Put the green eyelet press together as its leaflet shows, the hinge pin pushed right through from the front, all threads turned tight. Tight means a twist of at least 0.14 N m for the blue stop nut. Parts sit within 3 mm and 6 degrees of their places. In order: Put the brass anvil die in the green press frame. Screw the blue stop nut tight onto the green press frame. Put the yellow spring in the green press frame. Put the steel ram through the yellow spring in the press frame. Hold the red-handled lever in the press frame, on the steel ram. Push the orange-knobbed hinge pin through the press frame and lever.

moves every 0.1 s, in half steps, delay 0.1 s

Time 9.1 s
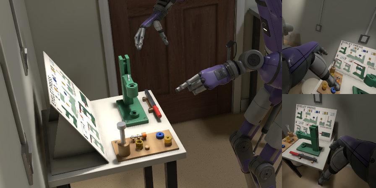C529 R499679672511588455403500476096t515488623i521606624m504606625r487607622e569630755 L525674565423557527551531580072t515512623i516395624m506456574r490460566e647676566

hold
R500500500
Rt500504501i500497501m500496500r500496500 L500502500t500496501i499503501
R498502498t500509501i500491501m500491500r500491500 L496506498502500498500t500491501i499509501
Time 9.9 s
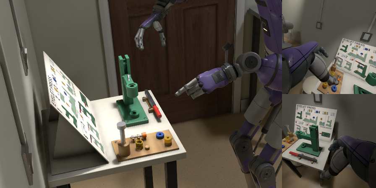C529 R499680671511588455403500476080t515499624i521594626m504594625r488595622e568631754 L524677564424559528551528581054t515501624i515406625m506456574r490460566e645677566

R491506489t500514500i500488500m500488500r500488500 L475548480511498485500t500486500i500513500
R489508489t500513500i500489500m500488500r500488500 L471552478511498483500t500495500i500503500
R485510487t500511500i500488500m500488500r500488500 L469556478511496483500t500484499i501514499m500500498r500500498
R485512487t500509500i500490500m500490500r500493500 L471554478511496483500t499500500i500503500m500501500r500500499e461502479
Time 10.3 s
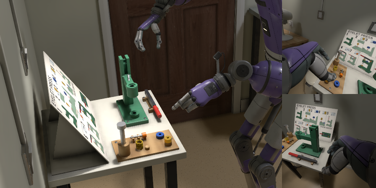C529 R496682669511588455403500476046t515517624i521578626m504578625r488578622e567636752 L518688559431565532552514584033t515486624i515420625m506456574r490460566e639678562

R485512485t500505499i500495499m500498499r500495500 L473554482509498485500t500498500i500503500e465502480
R483512483t500498500i500499500m500499500r500499500 L477550486507498486500t500502500m500500501r500500501e469502488
R483512483t500502500i500499500m500498500r500497500 L479548491507498490500
R485508485500500500500t501513497i500491498m500495499r500498500 L482544495504498494500
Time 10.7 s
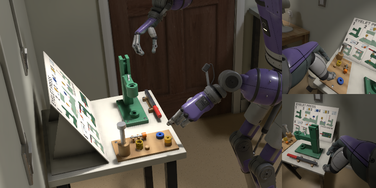C529 R493684666511588455403500475034t515523624i521571625m504572625r488572622e564643748 L513699556437570535552504586027t515482624i515425625m506457574r490460565e631679558

R489510487t500499500i500499500m500499500r500499500 L484542499502500496500
R489508489t500503500i500498500m500499500 L488538505
R491508489t499495502i500504501m500501501 L489534507
R493506491t500499501 L492530505
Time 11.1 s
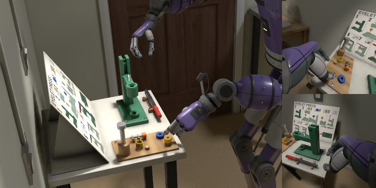C529 R490686663512588454403500475028t515526624i521568625m504569625r488570622e562647744 L509708556439571536552500586026t515482624i515424625m506456574r490460566e627680560

R492504495 L494522504
R494504496 L496516502
L498508502
hold
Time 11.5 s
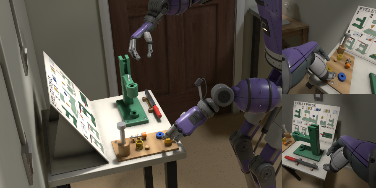C529 R489687662512588455403500475030t515525625i521569625m504570625r488570622e561649742 L508713557439571536552500586026t515482624i515424625m506456574r490460566e626681563

R500500500 L500502500
hold
hold
L500506500t500496500i500503500
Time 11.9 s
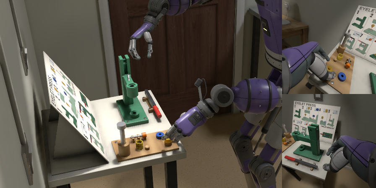C529 R489687662511588455403500475030t515525625i521569625m504570625r488570622e561649742 L508713557439571536552500586026t515482624i515424625m506456574r490460566e626681563

L500514500t500495500i500504500
L500522500i500504500
L500524500t500496500i500504500
L502520498t500497500i500504500
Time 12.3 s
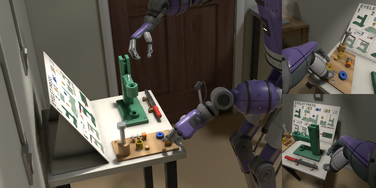C529 R489687662511588455403500475030t515525625i521569625m504570625r488570622e561649742 L508716557439571536552500586020t515477624i515428625m506456574r490460566e626682564

L500512500t500497500i500504500
L500506500t500497500i500504500
L500502500t500497500i500504500
L500500498500498500500t500497500i500504500
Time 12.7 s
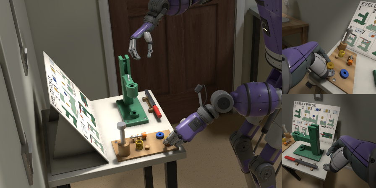C529 R489687662511588455403500475030t515525625i521569625m504570625r488570622e561649742 L508719557439571536552500586014t515474624i515433625m506456574r490460566e625682564

Lt500496500i500504500
L500500500t500501500i500504500
Lt500498499i500502499
L500494500t500494498i500506498m500500498r500500498
L500486502t501488497i501509497m500500497r500500497
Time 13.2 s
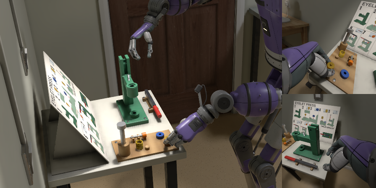C529 R489687662511588455403500475030t515525625i521569625m504570625r488570622e561649742 L508719557439571536551500586012t515473624i515435626m506456574r490460566e625682565

L498470506i501510497m500500497
L495460516m500500497r500500497e495498492
L484458535m500500497r500500497e484504505
L472464556m500500497e470512528
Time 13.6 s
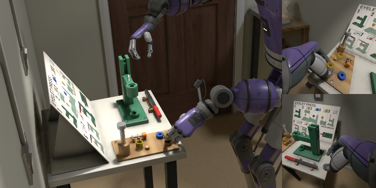C529 R489687662511588455403500475030t515525625i521569625m504570625r488570622e561649742 L508713558439571536551500586010t515471624i515436625m506456571r490460563e625682564

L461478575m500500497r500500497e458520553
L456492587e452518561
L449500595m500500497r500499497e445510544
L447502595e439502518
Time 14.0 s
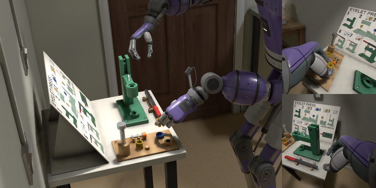C529 R489687662512588455403500475030t515525625i521569625m504570625r488570622e561650742 L501709571439571536551500586010t515471624i515436625m507456568r490460560e617685573

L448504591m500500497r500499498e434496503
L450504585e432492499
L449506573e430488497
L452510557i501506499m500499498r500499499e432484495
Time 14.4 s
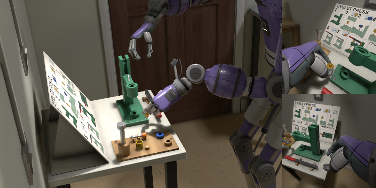C529 R489687662511588455403500475030t515525625i521569625m504570625r488570622e561649742 L489709592439571536551500586004t516467623i516441624m507456564r490459557e603685576

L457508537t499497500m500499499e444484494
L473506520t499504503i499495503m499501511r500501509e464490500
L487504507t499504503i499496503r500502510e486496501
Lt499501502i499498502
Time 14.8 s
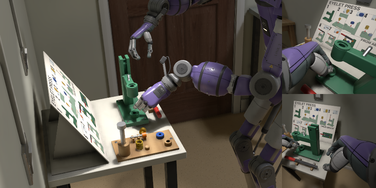C529 R489687662511588455403500475030t515525625i521569625m504570625r488570622e561649742 L480711601439571536551500586000t516462622i517445623m507456565r490458558e592682576

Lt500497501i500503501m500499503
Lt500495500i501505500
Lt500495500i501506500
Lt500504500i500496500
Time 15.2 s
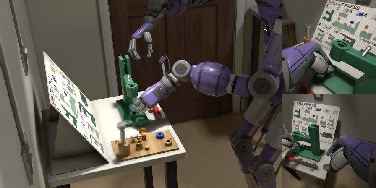C529 R489687662511588455403500475030t515525625i521569625m504570625r488570622e561649742 L480711601439571536551500586000t515462625i516444626m506457574r490460566e591682576

L502500496496504498500t500511500i499489499
L505500492490508495500t500517500i499484499
L507498486483512491500t500514500i499486498
L509498483477516488500
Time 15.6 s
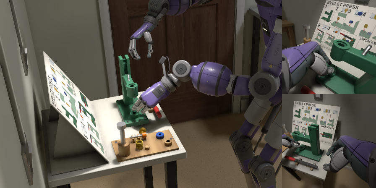C529 R489687662511588455403500475030t515525625i521569625m504570625r488570622e561649742 L480711601440572535552501585003t515467625i516441627m506456574r490460566e591681574

L511498479473520488500
L513500479473522486500
L513500479471522486500
L513500481471522486500e489482461
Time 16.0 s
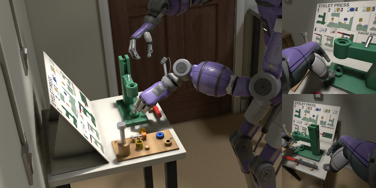C529 R489687662511588455403500475030t515525625i521569625m504570625r488570622e561649742 L483711596452583528565512575021t515478625i515429625m506456574r490460566e590679567

L511500479473522486500e487480461
L511500479473522486500e488480465
L509500481471520486500
R500500500 L505502484471520486500
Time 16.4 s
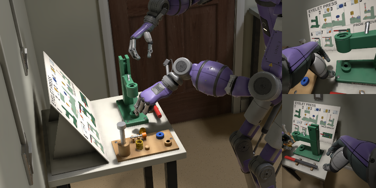C529 R489687662511588455403500475030t515525625i521569625m504570625r488570622e561649742 L486711592463591517576519562021t515478625i515429625m506456574r490460566e588675560

L501504486471522486500
L499504486473522486500
L497504486473520486500
L497504488473520486500
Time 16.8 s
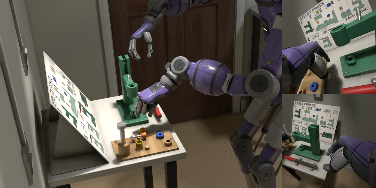C529 R489687662512588455403500475030t515525625i521569625m504570625r488570622e561649742 L487712587476597500588522543021t515478625i515429625m506456574r490460566e584672556

L499504490473522486500
L499506488471522486500
L499506488471522486500e477480490
L497506488473520486500e477480490
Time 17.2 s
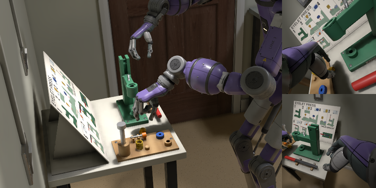C529 R489687662511588455403500475030t515525625i521569625m504570625r488570622e561649742 L487713584484597483595520524021t515478625i515429625m506456574r490460566e580669554

L497506488473520486500
L499508490471522486500
L496510494471522486500
L496514498473520486500
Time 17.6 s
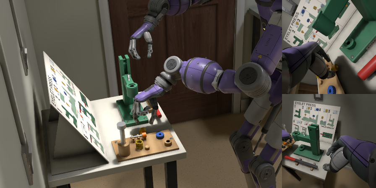C529 R489687662511588455403500475030t515525625i521569625m504570625r488570622e561649742 L487715581490593464599513505021t515478625i515429625m506456574r490460566e576665553

L494516500475518488500
L494516500477518488500
L496512500483514491500
L498508500490508495500
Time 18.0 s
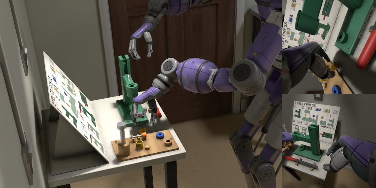C529 R489687662511588455403500475030t515525625i521569625m504570625r488570622e561649742 L486718580492585448599503490021t515478625i515429625m506456574r490460566e572663555

L498502500496504498500
hold
hold
hold
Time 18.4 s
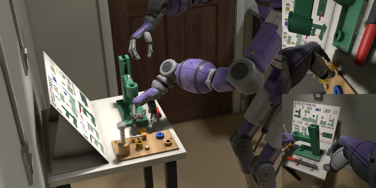C529 R489687662511588455403500475030t515525625i521569625m504570625r488570622e561649742 L486718580492583444599500486021t515478625i515429625m506456574r490460566e571663556

L500506502
L500512502
L498518504
L498520502
L500516502
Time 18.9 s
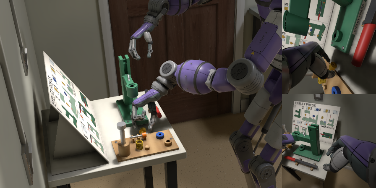C529 R489687662511588455403500475030t515525625i521569625m504570625r488570622e561649742 L485721580492583445599500486021t515478625i515429625m506456574r490460566e571664557

L500512502
hold
hold
hold
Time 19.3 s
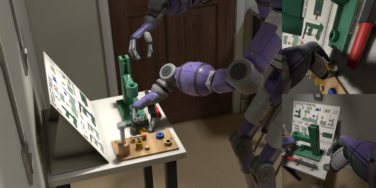C529 R489687662511588455403500475030t515525625i521569625m504570625r488570622e561649742 L485723580492583445599500486021t515478625i515429625m506456574r490460566e571664558

Lt501494500i500504500
hold
Lt500494500
Lt500495500i500504500
Lt500495500i500504500
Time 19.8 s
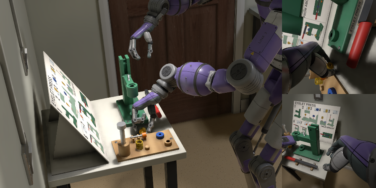C529 R489687662511588455403500475030t515525625i521569625m504570625r488570622e561649742 L485723580492583445599500486013t515473625i515432625m506456574r490460566e571664558

Li500504500
Lt500498499i500502499
Lt500494498i500506498m500500498r500500498
Lt500490497i501510497m500500497r500500497
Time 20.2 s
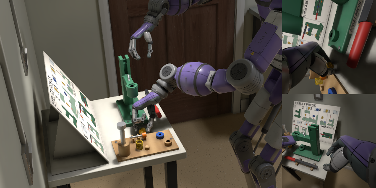C529 R489687662511588455403500475030t515525625i521569625m504570625r488570622e561649742 L485723580492583445599500486010t515470625i515433626m506456574r490460566e571664558

Lt500489497m500500497
Lt501489497i502510498m500500497r500500497
Lm500500497r500500497
Lm500500497
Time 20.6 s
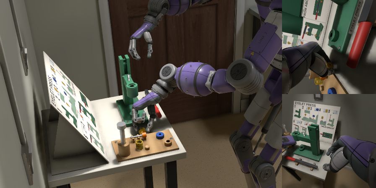C529 R489687662511588455403500475030t515525625i521569625m504570625r488570622e561649742 L485723580492583445599500486009t515469624i515435625m506456571r490460563e571664558

Lm500500497r500500497
hold
Lm500500497r500499497
hold
Lm500500497r500499498
L500496500
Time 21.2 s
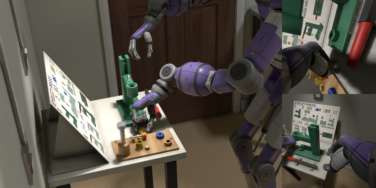C529 R489687662511588455403500475030t515525625i521569625m504570625r488570622e561649742 L485723580492583445599500486009t515469624i516434625m506456566r490459558e571664558

L500492500500498502500
L500484498506496502500m500499498r500499499
L502478498512494505500
L502474498520492507500e510494477
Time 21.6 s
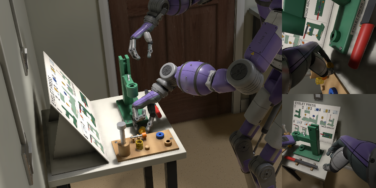C529 R489687662511588455403500475030t515525625i521569625m504570625r488570622e561649742 L485722580492584446599501487009t515469624i516434625m506456564r490458557e571664557

L504476498527488510500e516496473
L504478498531486510500
L506486502533484510500
L504488504533484512500
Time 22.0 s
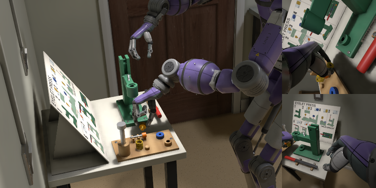C529 R489687662511588454403500475030t515525625i521569625m504570625r488570622e561649742 L486717581490592461600509496010t515469624i516434625m506455562r490458556e575664552

L506490506533484512500
L505488508533486512500
L506490506533486512500
L506490506533484512500
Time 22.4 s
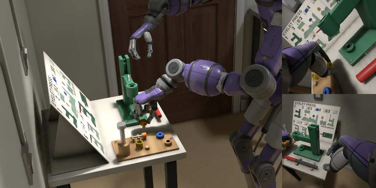C529 R489687662511588454403500475030t515525625i521569625m504570625r488570622e561649742 L487715583485597484598517511010t515469624i516434625m506455562r490458556e580666550

L505492508533484512500
L504492506533486512500e526508494
L506492506533486512500e526508494
L503492508533484512500
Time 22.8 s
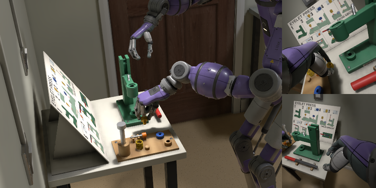C529 R489687662511588454403500475030t515525625i521569625m504570625r488570622e561649742 L488713585477597506594521526010t515469624i516434625m506455562r490458556e587669549

L503496510531484510500
L501494512533484512500
L499498512533486512500
L497500514533486512500
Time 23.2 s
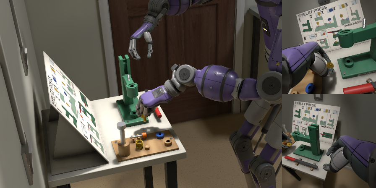C529 R489687662512588455403500475030t515525625i521569625m504570625r488570622e561649742 L488711587468592523589521540010t515469624i516434625m506455562r490458556e593672550

L497500514533484512500
L497500514533484512500
L497500514533484512500
L497500516533484512500
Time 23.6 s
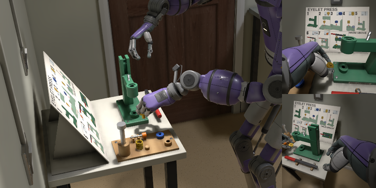C529 R489687662511588455403500475030t515525625i521569625m504570625r488570622e561649742 L487711592455579543581516556010t515469624i516434625m506455562r490458556e598677555

L497502518531484512500e519520537
L489504521531486512500e513520543
L480506525531486512500e504520556
L476508528527488510500e496518562
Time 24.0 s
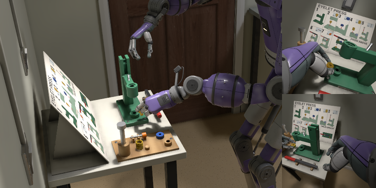C529 R489687662511588455403500475030t515525625i521569625m504570625r488570622e561649742 L486710595445564553574509566010t515469624i516434625m506455562r490458556e602681564

L474508528520490507500e488512555
L478508523512494505500e485506541
L485504513e488502523
L492502505502498500500t502490497r500499500
